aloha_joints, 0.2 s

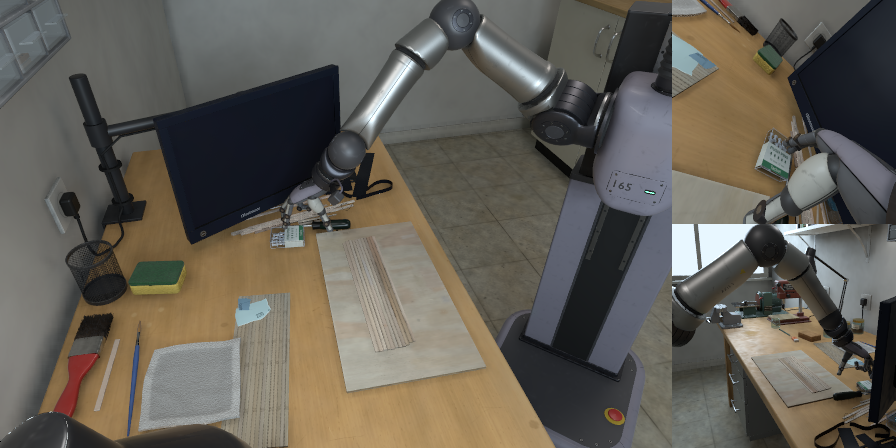R joints 155 43 -28 95 97 30 -89, 413 -544 52, -2 5 -100, 33 -94 -5, 81, tips 13 -10 103, 20 89 104, 5 88 106, -8 34 55. Torso joints 646. Camera 1024 -15 648, -65 -48 -59, -57 82 -4
[2.700, 0.743, -0.490, 1.655, 1.689, 0.531, -1.554, 1.00, 0.013, -0.010, 0.103, 0.020, 0.089, 0.104, 0.005, 0.088, 0.106, -0.008, 0.034, 0.055, 0.646]

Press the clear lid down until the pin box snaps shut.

[2.686, 0.744, -0.488, 1.654, 1.679, 0.522, -1.539, 1.00, 0.012, -0.010, 0.103, 0.020, 0.089, 0.104, 0.006, 0.089, 0.105, -0.008, 0.034, 0.056, 0.646]
